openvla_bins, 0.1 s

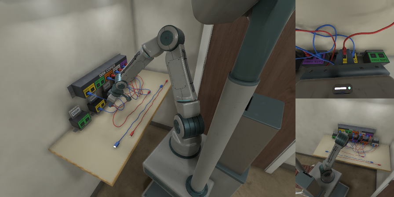R -246 40 945, -44 60 67, -31 60 -74, 11. Base. Camera 676, -4 -78 -62

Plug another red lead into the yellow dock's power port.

120 129 135 128 133 132 0 128 128 128
